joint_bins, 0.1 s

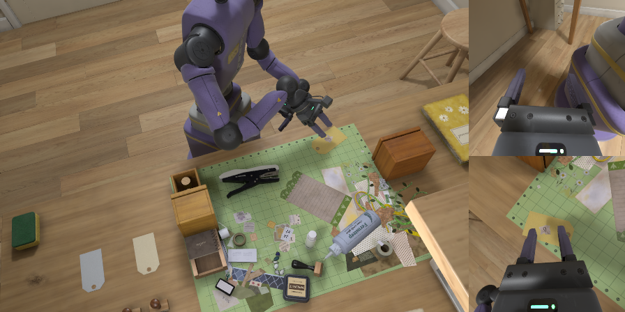R joints 57 36 -63 120 14 -89 -111, 447 -91 808, 74 -3 -67, -4 -100 0, 35. L joints 10 1 1 59 69 -93 44, 234 6 590, -21 -93 -30, -93 28 -22, 68. Torso joints 236. Camera 590 -787 1771, -30 43 -85, 88 47 -7

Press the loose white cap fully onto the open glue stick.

128 128 128 127 128 129 128 130 128 128 128 128 128 128 128 255 128
